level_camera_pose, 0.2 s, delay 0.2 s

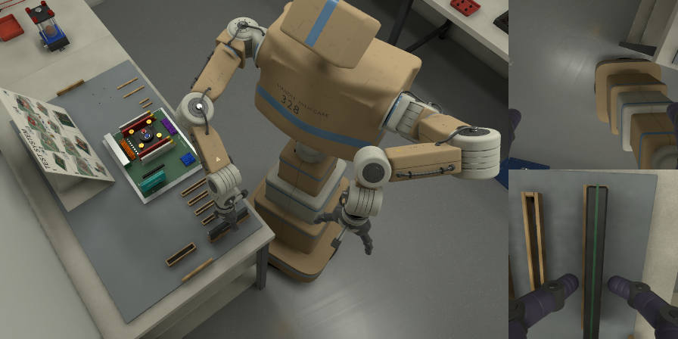R -94 1321 500, 0 100 0, 60 0 -80, 25, tips 0 -21 146, 0 21 147. L 223 1029 352, 0 100 0, -83 0 55, 126, tips 0 75 146, 0 -74 147. Base. Camera 1388, 0 88 47, 100 0 0
R476830375500600500560500420025t500500500i500500500 L556757338500600500417500555126t500500500i500500500 B500500500

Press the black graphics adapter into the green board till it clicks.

R476830375500600500560500420015t500505500i500495500
